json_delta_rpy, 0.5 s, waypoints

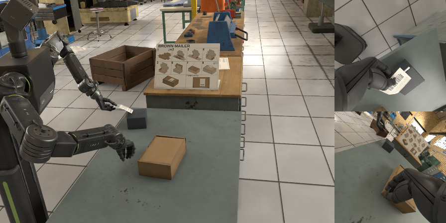R 439 -136 134, 2 7 -100, 29 96 7, 5, tips 13 31 105, 18 48 106, 3 48 105, -10 48 102, -23 50 92. L 335 415 133, 96 -1 -26, 26 0 96, 0, tips 13 -36 104, 18 -44 105, 5 -42 104, -8 -34 51, -18 -33 46. Base. Camera 647 -1323 900, -1 90 -43, 100 -2 -6

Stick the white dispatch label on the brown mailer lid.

{"right": {"position": {"x": 127.5, "y": 17.8, "z": 4.4}, "rotation": {"roll": 3.7, "pitch": -1.7, "yaw": -5.9}, "thumb": {"thumb_x": 0.1, "thumb_y": 0.4, "thumb_z": 0.4}, "middle": {"middle_x": 0.0, "middle_y": -0.1, "middle_z": -0.1}, "little": {"little_x": -0.1, "little_y": 0.1, "little_z": 0.0}}, "left": {"position": {"x": 54.1, "y": -100.1, "z": 20.6}, "rotation": {"roll": 0.4, "pitch": 1.9, "yaw": -4.9}, "thumb": {"thumb_x": 2.6, "thumb_y": -27.0, "thumb_z": -15.0}, "index": {"index_x": -1.7, "index_y": 14.2, "index_z": -7.3}, "middle": {"middle_x": -1.0, "middle_y": 14.0, "middle_z": -8.0}, "ring": {"ring_x": 0.0, "ring_y": -1.0, "ring_z": -3.1}, "little": {"little_x": -0.2, "little_y": -1.0, "little_z": -2.0}}, "base": {"forward": 0.1, "left": -0.1, "turn_left": 0.0}}
